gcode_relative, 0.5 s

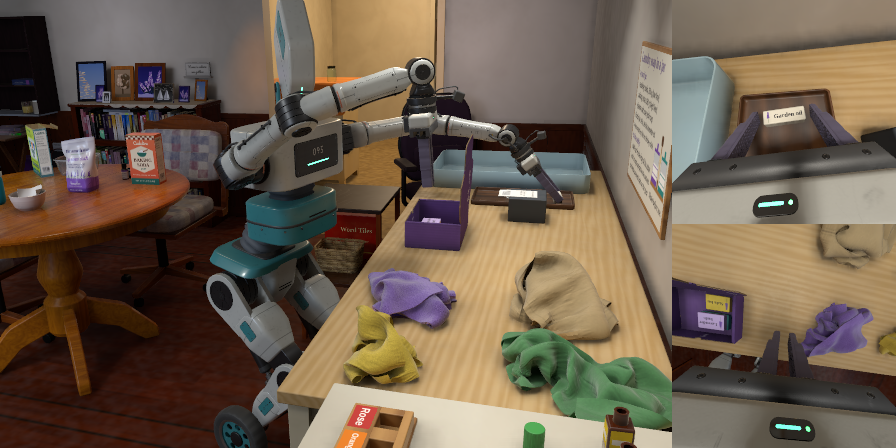R 557 -98 231, 8 3 -100, 33 -94 0, 16. L 643 657 27, 60 25 -76, 39 -92 0, 93. Base. Camera 1245 -1409 609, -56 76 -31, 81 59 -3

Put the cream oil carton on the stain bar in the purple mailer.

T2 G91 G1 X0.0 Y0.0 Z0.0 A0.0 B0.0 C0.0 S84.3
